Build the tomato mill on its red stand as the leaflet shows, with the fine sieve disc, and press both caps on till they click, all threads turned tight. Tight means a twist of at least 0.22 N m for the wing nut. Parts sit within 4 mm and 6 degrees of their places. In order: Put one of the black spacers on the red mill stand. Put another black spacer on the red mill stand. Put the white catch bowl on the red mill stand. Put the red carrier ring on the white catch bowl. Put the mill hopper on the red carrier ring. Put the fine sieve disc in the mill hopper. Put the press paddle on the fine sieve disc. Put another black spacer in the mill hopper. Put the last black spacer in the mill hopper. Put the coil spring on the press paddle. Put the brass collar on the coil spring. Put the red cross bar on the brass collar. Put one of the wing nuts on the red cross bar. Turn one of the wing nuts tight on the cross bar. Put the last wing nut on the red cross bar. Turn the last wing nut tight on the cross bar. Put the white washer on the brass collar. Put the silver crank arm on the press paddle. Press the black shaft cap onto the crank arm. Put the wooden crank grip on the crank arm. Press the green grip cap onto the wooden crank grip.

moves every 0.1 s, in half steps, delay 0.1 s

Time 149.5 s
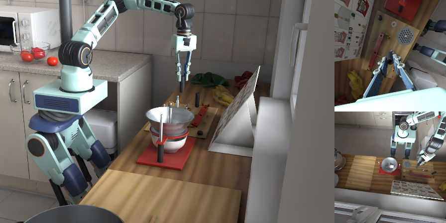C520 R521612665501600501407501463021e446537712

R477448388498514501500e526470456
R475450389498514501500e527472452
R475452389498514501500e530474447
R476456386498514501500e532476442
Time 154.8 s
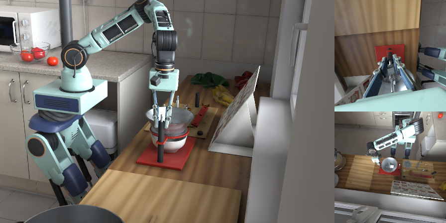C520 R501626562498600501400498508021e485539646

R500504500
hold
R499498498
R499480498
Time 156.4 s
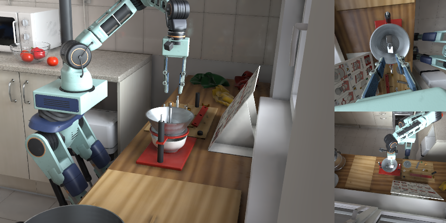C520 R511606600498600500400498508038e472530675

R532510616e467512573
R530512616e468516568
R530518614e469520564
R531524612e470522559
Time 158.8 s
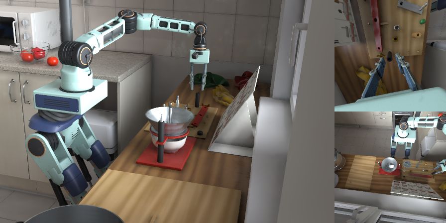C520 R543638716500600500400500507038e456563721

hold
R506512509
R510526516
R507536513
R503534503500502500500
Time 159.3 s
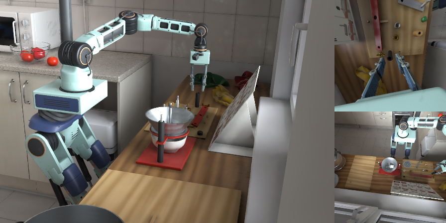C520 R544640718500600500400500507038e457564721

R502528499
R500522500
R500514500
R500506500
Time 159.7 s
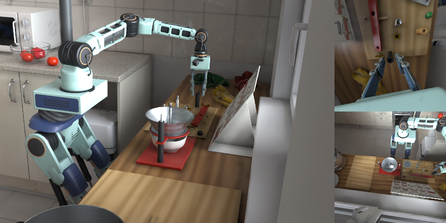C520 R545647718500600500400500508038e457567721

hold
R500502500
hold
hold
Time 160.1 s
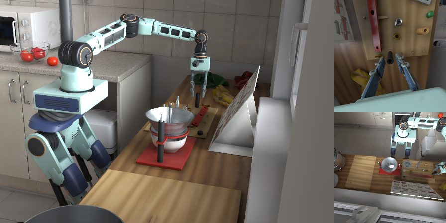C520 R545648718500600500400500508038e457568721

R500500500500500500477
hold
hold
hold
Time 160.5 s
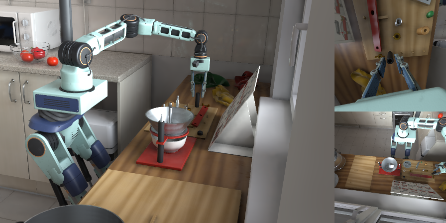C520 R545648718500600500400500508028e457568721

hold
hold
R500498500500500500491
hold
hold
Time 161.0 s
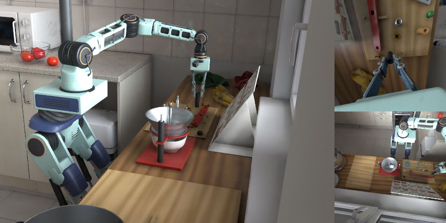C520 R545648718500600500400500508021e457568721

hold
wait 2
R499476498e498496501
R498450492
R490434470
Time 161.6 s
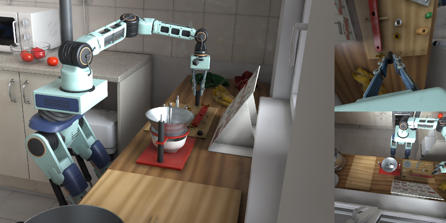C520 R545644718500600500400500508021e457567721

R482434441
R476438415e483456492
R470444402e487458489
R469448397e490456484
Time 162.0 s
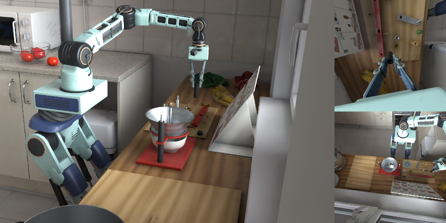C520 R540630704501600501400501508021e454558720

R470446392e495456481
R470448394e498458478
R470446394e502460475
R470446394e505460470
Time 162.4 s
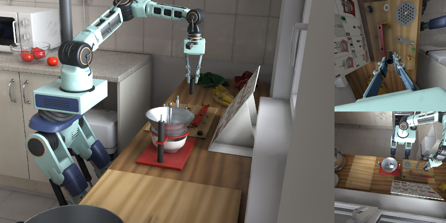C520 R533619681500600501400500508021e452547716

R470446392e507460465
R468448395e509462464
R470446392498498501500e512464460
R470446392e513464455
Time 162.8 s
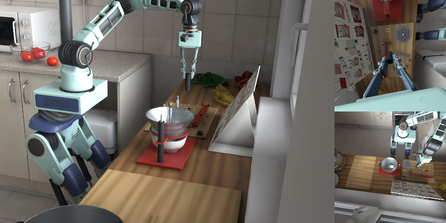C520 R526607657500600501400500508021e453538708

R468446393e515464453
R468446395e516466450
R469448397e517468446
R473452406e515472446
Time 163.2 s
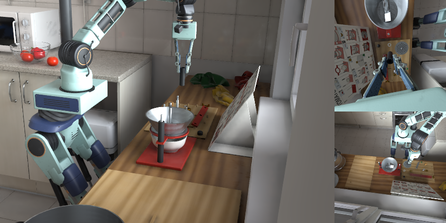C520 R519595634500600501400500507021e456530697

R477460419e515478453
R483480442
R489496466
R496502486
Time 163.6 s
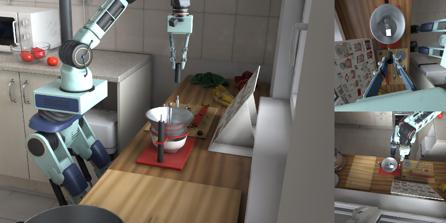C520 R514588618500600501400500507021e459525687

hold
hold
hold
hold
hold
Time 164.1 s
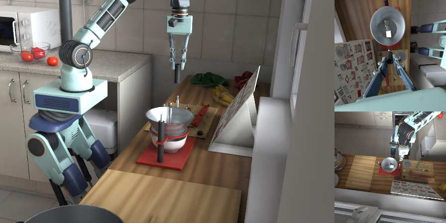C520 R514588617500600500400500507021e460525686

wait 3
R504520499
R506540500
R507546502
R507542502
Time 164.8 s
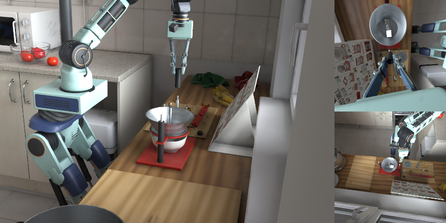C520 R515594617500600501400500507021e461526686

R504536501500500500500
R502526499
R500520500
R500520500e508512506
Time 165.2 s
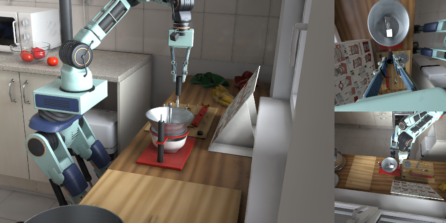C520 R516601618500600501400500507021e463528687

R500528500
R500538500
R500554500
R500568500
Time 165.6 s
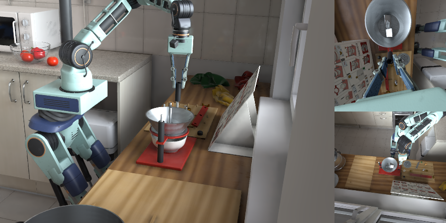C520 R516608618500600501400500507021e464530688

R500568500e520526507
R500558500
R502542499
R502528499
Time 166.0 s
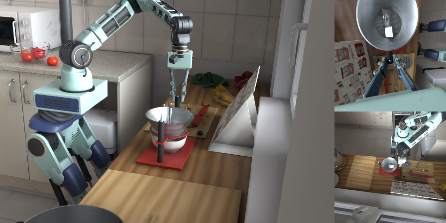C520 R516622618500600501400500507021e468535689

R501520502
R502516501
R502510499
hold
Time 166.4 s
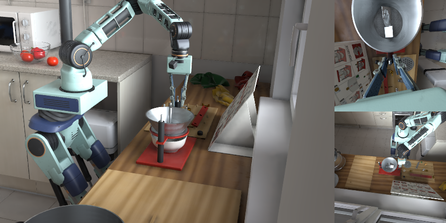C520 R515626617500600500400500507021e470536689

hold
R502500499
hold
hold
hold
R500500500
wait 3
R500500500500500500517
hold
R502502501
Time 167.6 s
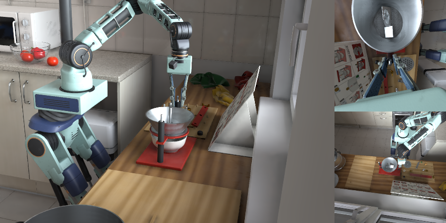C520 R516626617500600500400500507022e469536689

hold
R500496500
R498474501
R500452500
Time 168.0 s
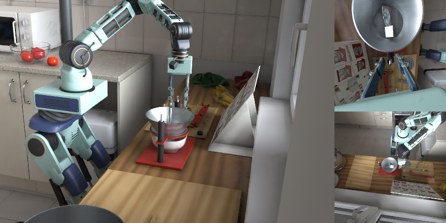C520 R516626618500600500400500507038e469536689

R500442500
R501444504501500502500e486486502
R505468528501498502500e486498516
R511496557500492500500e478504533
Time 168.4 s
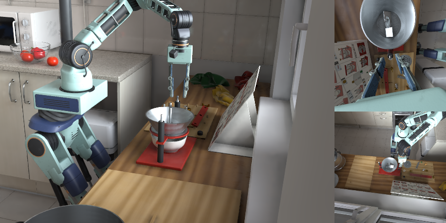C520 R516615618500600500400500507038e466532689

R513524583500488500500e473510546
R516540601500488500500e470518553
R518548609500486500500e469522554
R520546608500486500500e471524549
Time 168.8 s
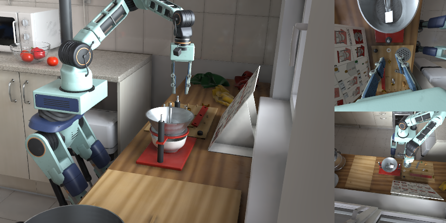C520 R519618635500600500400500500038e460534699

R517546605500486500500e474524544
R518546607502486499500e474526542
R518546607502486499500e475528540
R517546605502486499500e479528537
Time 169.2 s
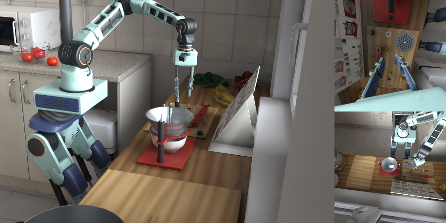C520 R523629658499600500401499489038e454540709

R518546607502486499500e480530534
R517544603502486499500e483530529
R516540591500488500500e486528524
R513534575502490499500e490524519
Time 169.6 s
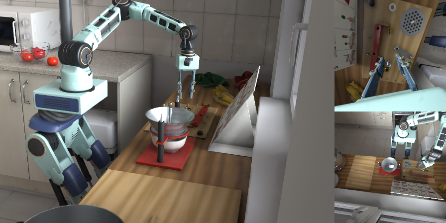C520 R527639681499600500402499478038e450547717

R508528547502494499500
R504522522
R500514508
R501508502
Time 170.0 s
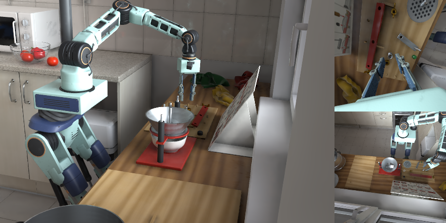C520 R529645693499600500404499474038e449552720

hold
hold
hold
R499518502499498498500
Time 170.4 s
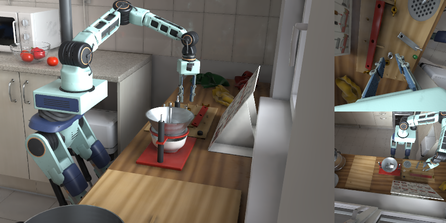C520 R529646693499600500404499474038e449552720

R499536504
R499540502
R500534500
R500526500
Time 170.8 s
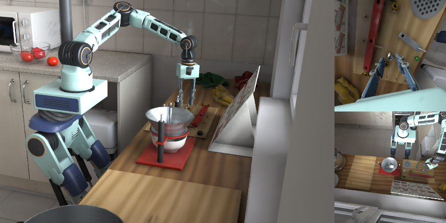C520 R529652693500600500404500473038e450555721

R500518500e501512504
R500510500e499510504
R500504500
R500502500
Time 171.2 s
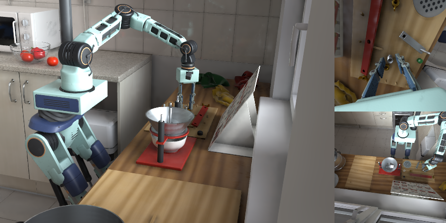C520 R529657693500600500404500473038e450557721

hold
hold
hold
R500500500502498499477
hold
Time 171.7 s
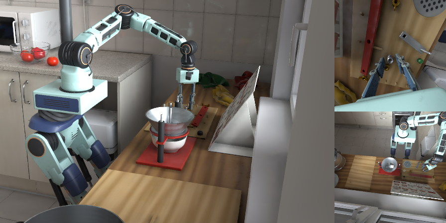C520 R529657693500600500404500473038e451557721

R500500500500500500500
hold
hold
hold
R500500500500500500495
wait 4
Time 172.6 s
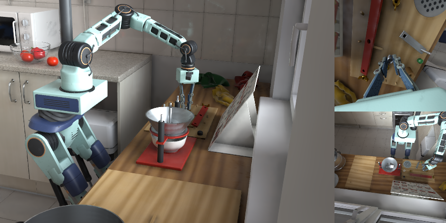C520 R529657693500600500404500472019e451557721

R498472492
R496442478500496500500
R490428447500490500500e493454481
R485430417500484500500e500454475
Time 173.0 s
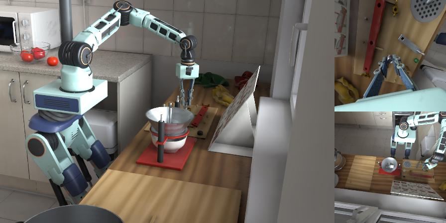C520 R528649690501600500405501470019e450553720

R482430406500482500500
R481430402498482501500
R480432400497482503500
R482430399499482502500e511454456
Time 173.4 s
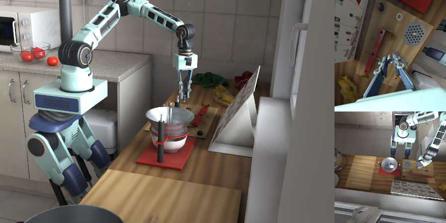C520 R524633669501600501409501458019e450541713

R482430399498482501500e509458456
R481432404498482501500e508458452
R481432404498482501500e509458448
R480432400499480502500e510460444
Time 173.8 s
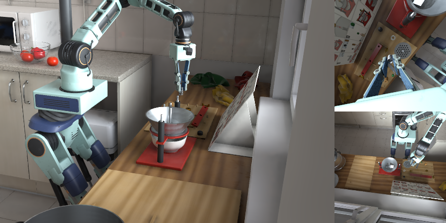C520 R519618648501600501416501445019e451530702

R480434400499480502500e511462439
R481438395498482501500e511466437
R480448393498482501500e514470436
R479456390498480501500e517474431
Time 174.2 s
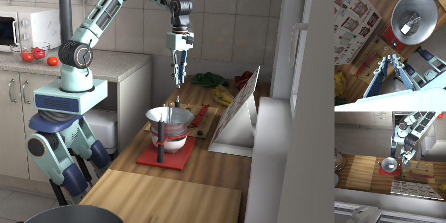C520 R515604625500600500425501433019e453522689

R479464388500478500500e519478429
R478470390500478500500e521484428
R479474396498480501500e518490433
R484482413498484501500e514494445
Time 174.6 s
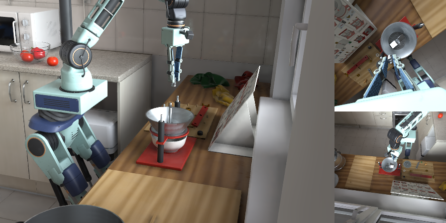C520 R510596601500600501437501422019e458517673

R489494443498490499500e511498464
R494506469498494499500
R498506486
hold
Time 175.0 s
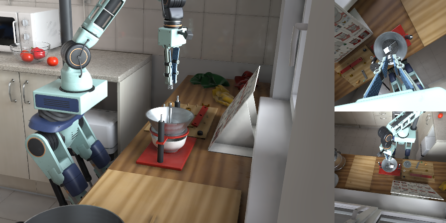C520 R508596590500600500443501418019e460516663

R500500500
hold
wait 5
R502520499
R504540499
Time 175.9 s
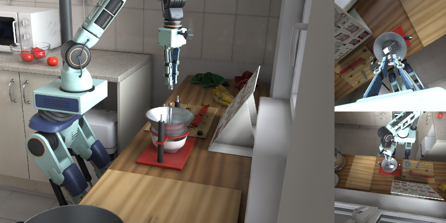C520 R508596590500600500443500418019e460516663

R504550501
R502546501
R502536499
R502526499
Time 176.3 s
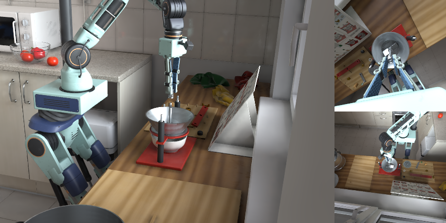C520 R508605590500600500443500418019e463518663

R500520500e511510503
R500520500
R500534500
R500548500
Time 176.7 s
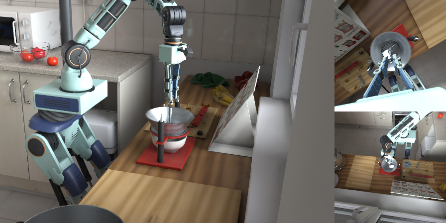C520 R509611590500600500443500418019e465520664

R500560500
R501562502
R500548500e520518499
R500532500
